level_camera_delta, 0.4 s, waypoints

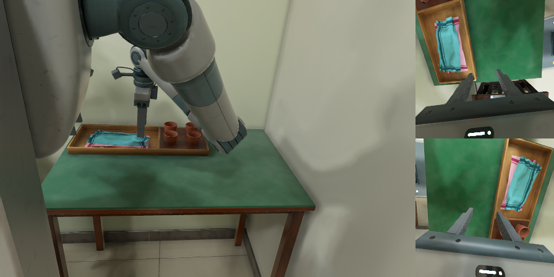R -194 433 913, -8 99 13, -11 -14 98, 70. L -415 433 886, 5 99 14, 12 14 -98, 70. Base. Camera 591, 4 45 89, 100 -9 0

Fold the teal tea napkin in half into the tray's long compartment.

done
